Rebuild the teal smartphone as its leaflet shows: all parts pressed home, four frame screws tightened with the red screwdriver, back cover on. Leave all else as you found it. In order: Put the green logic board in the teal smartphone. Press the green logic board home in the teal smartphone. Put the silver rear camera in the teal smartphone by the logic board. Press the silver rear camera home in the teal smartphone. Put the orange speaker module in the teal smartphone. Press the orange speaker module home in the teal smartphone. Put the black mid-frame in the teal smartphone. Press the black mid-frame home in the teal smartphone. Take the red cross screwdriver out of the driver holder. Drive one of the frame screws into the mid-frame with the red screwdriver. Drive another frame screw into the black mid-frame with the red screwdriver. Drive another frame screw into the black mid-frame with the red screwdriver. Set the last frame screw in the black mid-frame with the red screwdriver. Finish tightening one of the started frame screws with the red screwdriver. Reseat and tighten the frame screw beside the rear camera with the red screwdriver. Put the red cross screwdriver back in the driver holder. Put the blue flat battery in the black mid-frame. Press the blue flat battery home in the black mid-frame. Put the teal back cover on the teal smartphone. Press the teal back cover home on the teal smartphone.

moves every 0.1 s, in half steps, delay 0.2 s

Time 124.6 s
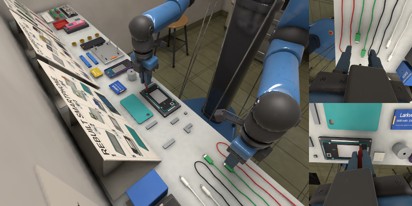C551 R491630383500600500437500578013e531575452 L558629302500600500421500439043e599575370

R500502500500618500500
R500502500500618500500
R500502500500618500500
R500502500500618500500
R500502500498618500500
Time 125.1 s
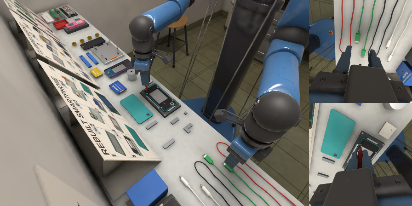C551 R491630383500600500543500590013e531575452 L558629302500600500421500439043e599575370

R500502500498618500500
R500502500500616500500
R500502500500616500500
R500502500500610500500
R500494500500570500500
